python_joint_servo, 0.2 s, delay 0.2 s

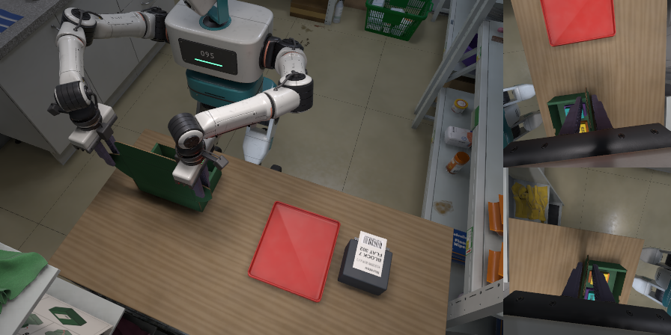R joints 120 16 -115 61 -57 93 -50, 551 -132 183, -2 0 -100, -100 0 2, 24. L joints 115 22 -103 64 -68 98 -50, 552 162 183, -2 0 -100, 100 0 -2, 24. Torso joints 271. Base. Camera 933 464 1004, -50 -20 -84, -36 93 -1
right.servo_j([2.103, 0.279, -2.000, 1.073, -0.990, 1.619, -0.878])
right.gripper.move(0.024)
left.servo_j([2.002, 0.384, -1.791, 1.109, -1.180, 1.718, -0.868])
left.gripper.move(0.024)
torso.move(0.271)
base.move(0.000, 0.000, 0.000)

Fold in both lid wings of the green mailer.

right.gripper.move(0.018)
left.gripper.move(0.016)
